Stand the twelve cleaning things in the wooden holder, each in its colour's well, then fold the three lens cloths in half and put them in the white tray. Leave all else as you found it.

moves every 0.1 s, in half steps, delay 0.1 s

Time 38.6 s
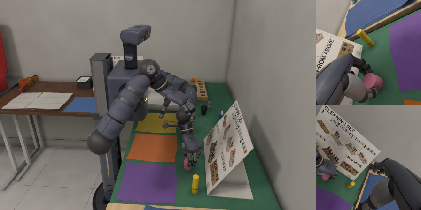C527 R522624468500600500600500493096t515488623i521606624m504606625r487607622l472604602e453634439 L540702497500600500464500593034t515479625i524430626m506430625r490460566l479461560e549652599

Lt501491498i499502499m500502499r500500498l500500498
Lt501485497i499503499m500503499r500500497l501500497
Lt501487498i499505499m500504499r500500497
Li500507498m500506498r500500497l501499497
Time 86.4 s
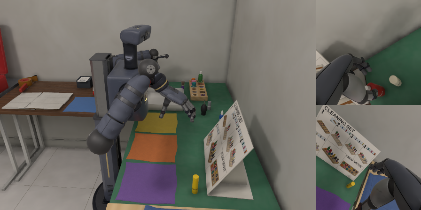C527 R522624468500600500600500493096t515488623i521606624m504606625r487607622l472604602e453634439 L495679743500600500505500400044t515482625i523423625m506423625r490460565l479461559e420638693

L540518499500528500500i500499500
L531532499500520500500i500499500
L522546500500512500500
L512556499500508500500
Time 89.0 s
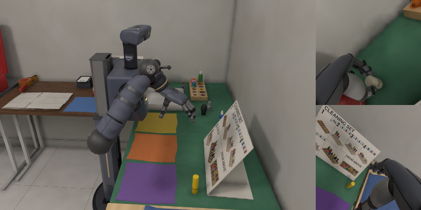C527 R522624468500600500600500493096t515488623i521606624m504606625r487607622l472604602e453634439 L506700743499600500480500402023t515474625i524438626m506435626r490460566l478461560e423643696

Lt501487497i499503499m500506498r500500497l501500497
Lt501491498i499503499m500504498r500500497
Li500504499r500500497l501499497
Lr500500497
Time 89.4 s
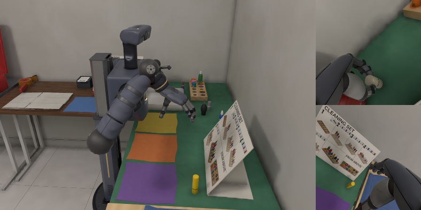C527 R522624468500600500600500493096t515488623i521606624m504606625r487607622l472604602e453634439 L506700743499600500480499402021t515472624i523436625m507436625r490460563l479461557e423643696

Lm499505499r500500497l500500498
Lr500500497l500500498
L500494500
L500484500r500499497l500499498
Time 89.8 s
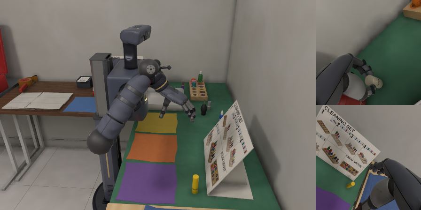C527 R522624468500600500600500493096t515488623i521606624m504606625r487607622l472604602e453634439 L506700743499600500480499402020t515472624i524436625m506436626r490460560l479460554e423643696

L499472498
L499458498
L500444500t500492498r499499499l500499499
L503432498e498492501
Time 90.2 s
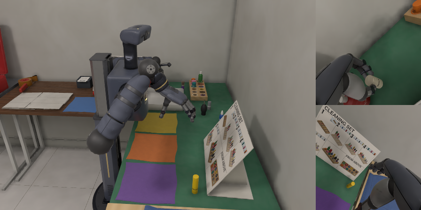C527 R522624468500600500600500493096t515488623i521606624m504606625r487607622l472604602e453634439 L505692743499600500480500402020t515472624i524436625m506436626r490459558l479459553e423641695

L517428486500504500500
L538430470500512500500r500499499
L555448453500518500500
L569470442500522500500
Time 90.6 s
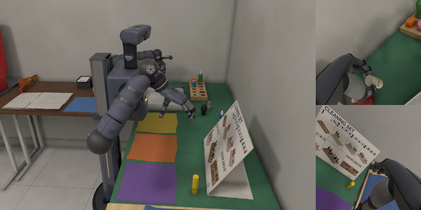C527 R522624468500600500600500493096t515488623i521606624m504606625r487607622l472604602e453634439 L511677739500600500474500403020t515472624i524436625m506436626r490458557l478459552e425638697

L578488436500524500500
L579494435500526500500e551500533
L579496435500524500500e561502534
Re500500500 L580498437499524498500e565498533
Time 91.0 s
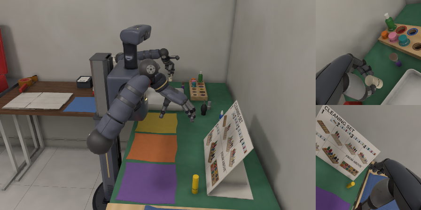C527 R522624468500600500600500493096t515488623i521606624m504606625r487607622l472604602e453634439 L527675726500600500457500410020t515472624i524436625m506436626r490458556l478459552e434636704

L582500438499524498500e569494531
L583502440500524500500e578492530
L585502441502524499500e580492526
L585506443499522498500
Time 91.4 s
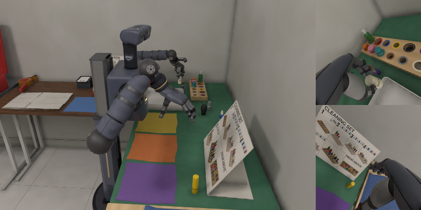C527 R522624468500600500600500493096t515488623i521606624m504606625r487607622l472604602e453634439 L545675713500600500442500419020t515472624i524436625m506436626r490458556l478459552e450635711

L584506446499522498500
L583510447500522500500
L576516452500522500500
L563528458500518500500
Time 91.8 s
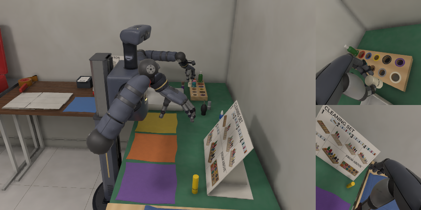C527 R522624468500600500600500493096t515488623i521606624m504606625r487607622l472604602e453634439 L563677701500600500429500429020t515472624i524436625m506436626r490458556l478459552e469633715

L542538472500512500500
L520544487t500490498i499505499m500505498l500500499
L505542497t500489497m500506497r500499499
L500532500t500492498i499504499m500505498
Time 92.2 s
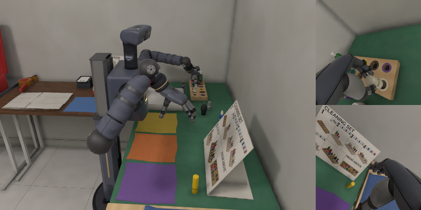C527 R522624468500600500600500493096t515488623i521606624m504606625r487607622l472604602e453634439 L571685696499600500424500435020t515472624i524437625m506436626r490458556l478459551e479633715

L498518501
L498506501
hold
L500500500
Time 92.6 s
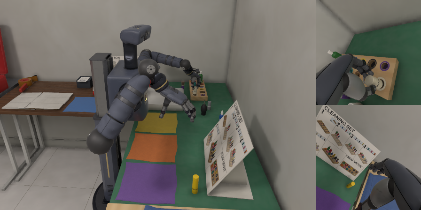C527 R522624468500600500600500493096t515488623i521606624m504606625r487607622l472604602e453634439 L571689696500600500424500435020t515472624i524437625m506437625r490457556l478459551e479633715

hold
L501502502
L501504502
L503506501
L503508501
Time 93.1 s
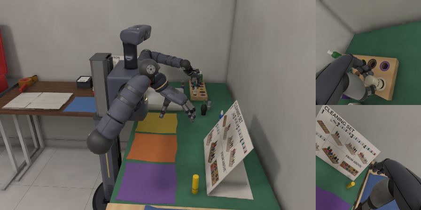C527 R522624468500600500600500493096t515488623i521606624m504606625r487607622l472604602e453634439 L571689696500600500424500435020t515472624i524437625m506437625r490457556l478459551e479633715

L501506502
L501504502
hold
hold
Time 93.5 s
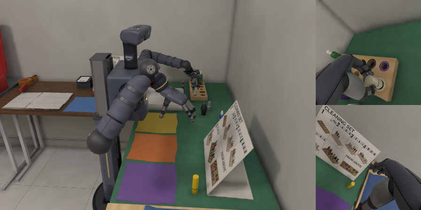C527 R522624468500600500600500493096t515488623i521606624m504606625r487607622l472604602e453634439 L572690697500600500424500435020t515472624i524437625m506437625r490457556l478459551e480633715

hold
L499504498
L499508498
L499510498
L500512500
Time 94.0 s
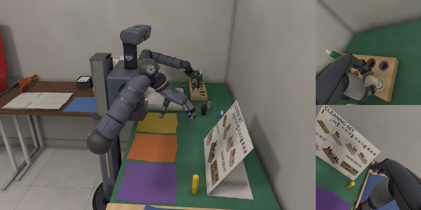C527 R522624468500600500600500493096t515488623i521606624m504606625r487607622l472604602e453634439 L572691696500600500424500435020t515472624i524437625m506437625r490457556l478459551e480633715

L500512500
L500512500
L500512500
L500512500
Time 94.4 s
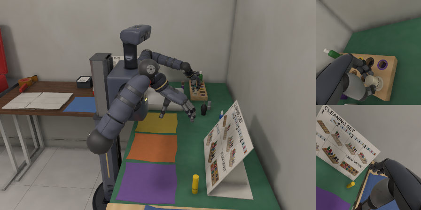C527 R522624468500600500600500493096t515488623i521606624m504606625r487607622l472604602e453634439 L572694696500600500424500435020t515472624i524437625m506437625r490457556l478459551e480633715

hold
hold
hold
Lt500496499i500502499m500502499
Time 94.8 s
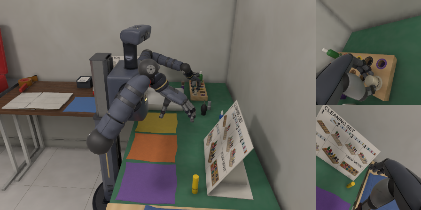C527 R522624468500600500600500493096t515488623i521606624m504606625r487607622l472604602e453634439 L572696696500600500424500435020t515472624i524437625m506437625r490457556l478459551e481633715

Lt500501500i500501500m500501500
Lt500501500i500498500m500498500
Lt500502500i500497500m500497500
Lt500503500i500496500m500496500
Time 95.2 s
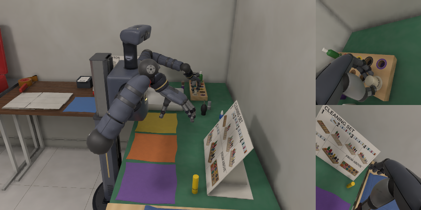C527 R522624468500600500600500493096t515488623i521606624m504606625r487607622l472604602e453634439 L572696696500600500424500435023t515474625i524436625m506435625r490457556l478459551e481633715

Lt500507500i500492500m500492500r500501502l500501501
Lt500507500i500491500m500491500r500503503l501503503
Lr500501505l501502505
Lr500501503
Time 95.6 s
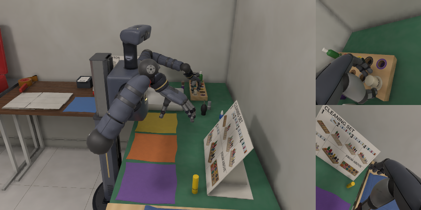C527 R522624468500600500600500493096t515488623i521606624m504606625r487607622l472604602e453634439 L572696696500600500424500435039t514480624i524427625m506426625r490459558l478461553e481633715

Lr500499505
Lr500501505l500499503
Ll500500504
Lr500500502l500500502
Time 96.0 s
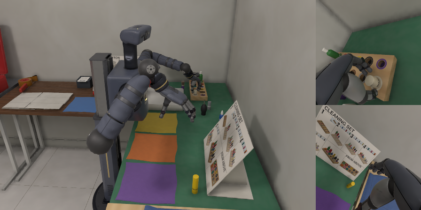C527 R522624468500600500600500493096t515488623i521606624m504606625r487607622l472604602e453634439 L572696696500600500424500435042t514482624i524425625m506425625r490459564l478461557e481633715

Lr500500501l501500501
L500496500l501500501
L500488500
L500474500
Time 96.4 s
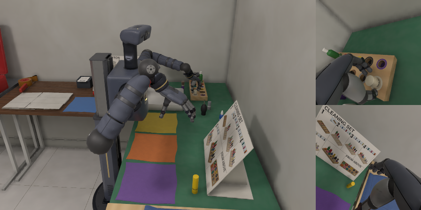C527 R522624468500600500600500493096t515488623i521606624m504606625r487607622l472604602e453634439 L572695696500600500424500435042t514482624i524425625m506425625r490460566l479461559e481633715

L500462500
L501454494
L504446488500502500500
L513452469500510500500
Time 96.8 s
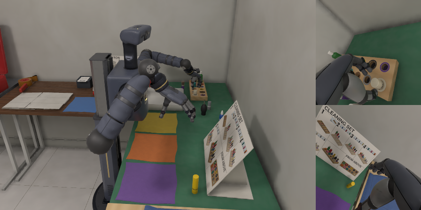C527 R522624468500600500600500493096t515488623i521606624m504606625r487607622l472604602e453634439 L572686696500600500424500435042t514482624i524425625m506425625r490460566l479461560e480633715

L524472443500518500500
L534490425500524500500
L536500421500526500500
L536500421500524500500
